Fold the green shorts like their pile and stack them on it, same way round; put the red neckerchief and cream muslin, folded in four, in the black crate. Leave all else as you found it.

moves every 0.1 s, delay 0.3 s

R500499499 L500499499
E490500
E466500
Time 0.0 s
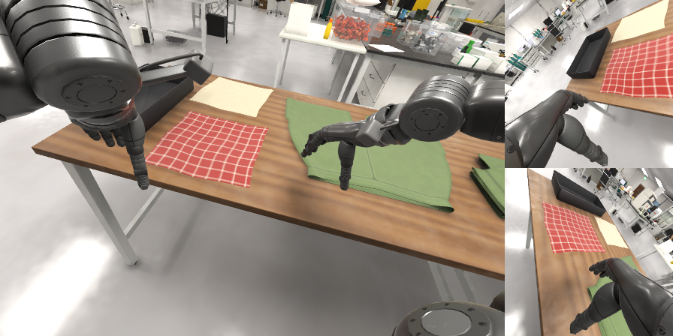C543 R551578335500600500447500585096t515488623i521606624m504606625r487607622l472604602e616504261 L460565314500600500553500415096t515512623i521394624m504394625r487393622l472396602e410527247 E467532

E433500
E401499
E378499
E372499
R500498498 E384500
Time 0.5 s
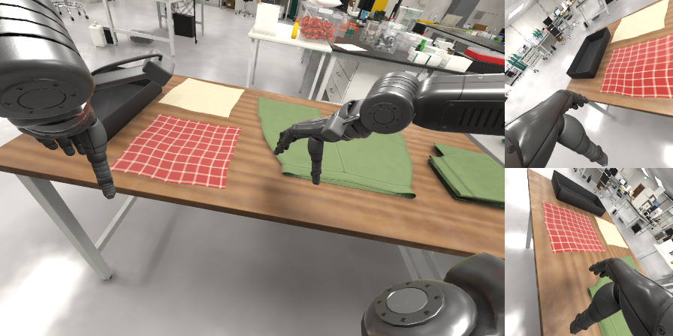C541 R525579343500600500429500571096t515488623i521606624m504606625r487607622l472604602e605505286 L441566303500600500571500430096t515512623i521394624m504394625r487393622l472396602e407528226 E454532

E410500
E446500
hold
hold
hold
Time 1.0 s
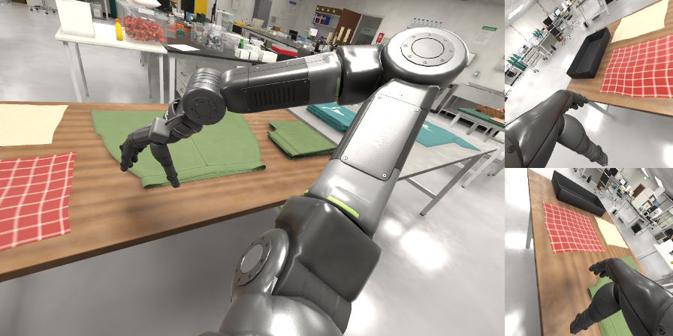C534 R457581336500600500402500521096t515488623i521606624m504606625r487607622l472604602e555507331 L408568257500600500598500480096t515512623i521394624m504394625r487393622l472396602e421531174 E422532

hold
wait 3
B501498496
B502494488
B503490479
L501499501 B505486472
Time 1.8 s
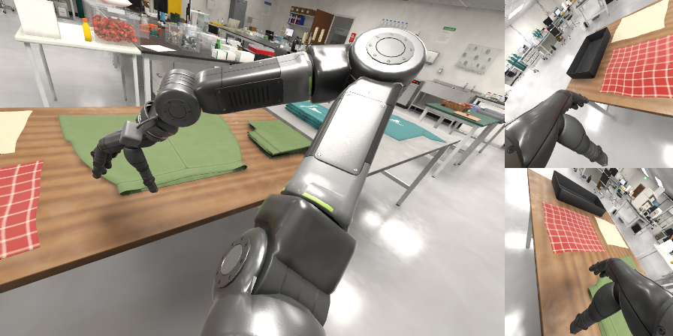C533 R453582335500600500402500518096t515488623i521606624m504606625r487607622l472604602e551508333 L407569254500600500598500483096t515512623i521394624m504394625r487393622l472396602e423531171 E420532

B506482465
B507478458
B508475451
B509472445
B509469439
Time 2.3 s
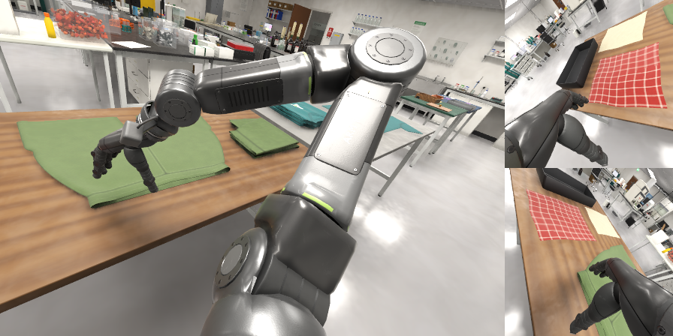C533 R453582335500600500402500518096t515488623i521606624m504606625r487607622l472604602e550508333 L407569254500600500598500483096t515512623i521394624m504394625r487393622l472396602e424531169 E420532

B510467434
B510465430
B511462426
B511460421
B512459420
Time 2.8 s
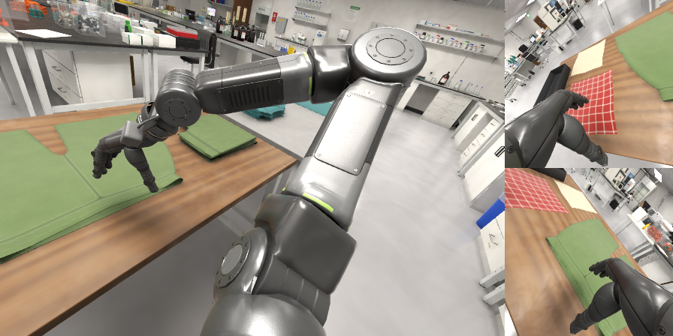C533 R454582335500600500402500518096t515488623i521606624m504606625r487607622l472604602e552508333 L407569254500600500598500483096t515512623i521394624m504394625r487393622l472396602e423531171 E420532

B512458418
B512457416
B512457416
B512458417
B511459419
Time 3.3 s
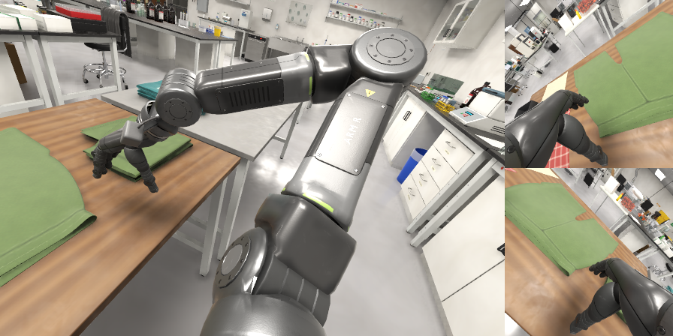C533 R454582335500600500402500518096t515488623i521606624m504606625r487607622l472604602e549508331 L407569254500600500598500483096t515512623i521394624m504394625r487393622l472396602e425531166 E420532

B511460421
B511461423
B511462425
B511465431
B510468436
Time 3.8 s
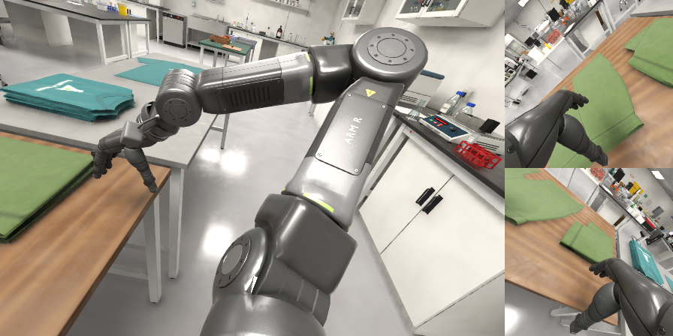C533 R454581335500600500402500518096t515488623i521606624m504606625r487607622l472604602e552508333 L407569254500600500598500483096t515512623i521394624m504394625r487393622l472396602e423531171 E420532

B509469440
B508473447
B508476453
B507480460
B505484467
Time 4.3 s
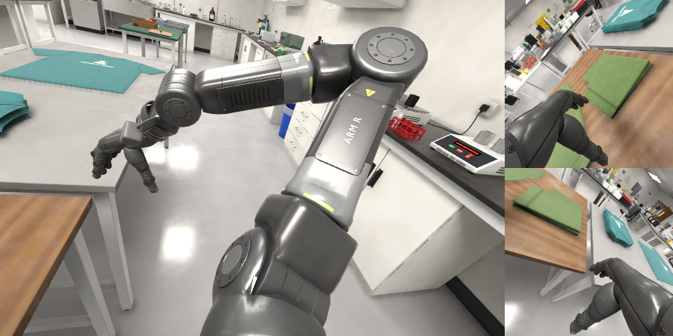C533 R454582335500600500402500518096t515488623i521606624m504606625r487607622l472604602e552507333 L407569254500600500598500483096t515512623i521394624m504394625r487393622l472396602e423531171 E420532

B504487474
B503491482
B502495491
hold
hold
